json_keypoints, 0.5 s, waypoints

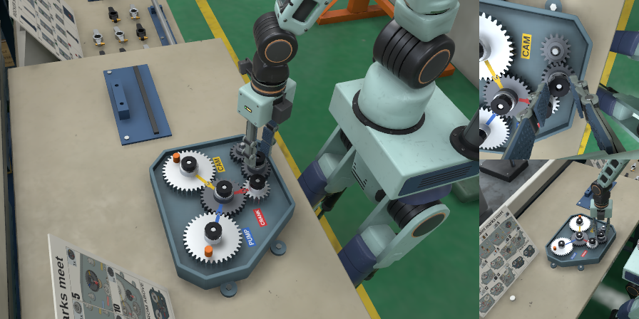R 299 -32 101, 0 0 -100, -91 -41 1, 35. Base. Camera 605 551 828, -27 -60 -75, -94 34 7
{"arm": {"points": [299.1, -31.5, 221.3, 323.7, -20.4, 101.2, 273.5, -43.3, 101.5]}, "base": [0.0, 0.0, 0.000]}

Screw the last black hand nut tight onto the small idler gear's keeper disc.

{"arm": {"points": [298.9, -31.5, 221.4, 316.0, -23.9, 101.3, 281.2, -39.8, 101.4]}}
